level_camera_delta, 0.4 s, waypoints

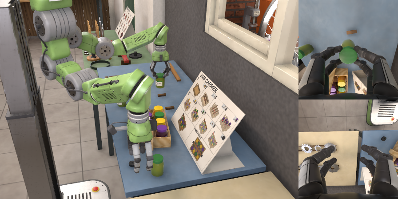R -33 601 710, 0 100 0, -24 0 97, 66, tips 18 -41 147, 18 41 147, -18 41 147, -18 -41 147. L 58 680 1525, 1 100 0, 100 -1 7, 27, tips 19 21 145, 18 -22 145, -18 -20 145, -18 21 145. Base. Camera 841, 0 48 88, 100 1 0

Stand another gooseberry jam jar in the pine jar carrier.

R500500500500500500499t500500500i500500500m500500500r500500500 L488481351499500501485t499482493i500527489m500525489r500475489 B500500500
